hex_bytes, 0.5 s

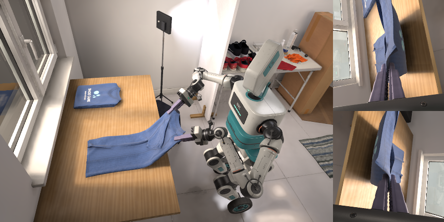R 67 981 1041, -70 52 -49, -55 -83 -10, 5. L 107 981 824, -82 51 24, 55 83 9, 4. Base. Camera 1951, 3 68 73, 100 -5 0

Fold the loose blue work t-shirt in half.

87A92D6C0A3580B8E6FFF8766D06C95B3806710FFB800800800
